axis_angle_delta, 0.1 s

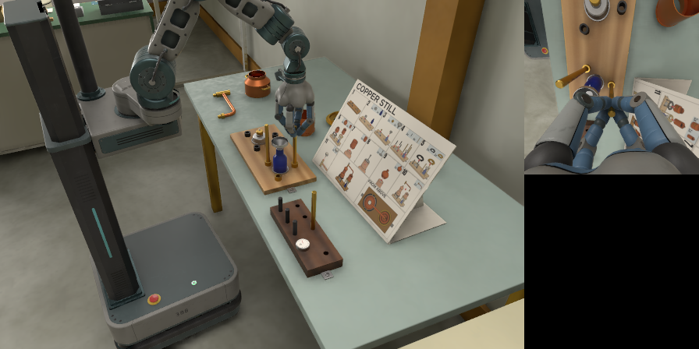R 437 -290 871, 0 0 -100, 68 -73 0, 4, tips 0 -11 157, 11 0 157, 0 12 158, -13 0 157. Base. Camera -124 -1236 1534, 34 72 -60, 89 -46 -4

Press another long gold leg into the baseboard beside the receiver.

position: 0.0 0.0 0.0; rotation: 0.65 -0.75 -0.04 0.1; gripper: 0.8; thumb: 0.0 -0.3 0.0; index: 0.3 0.0 0.0; middle: 0.0 0.3 0.0; ring: -0.3 0.0 0.0
base: 0.0 0.0 0.0
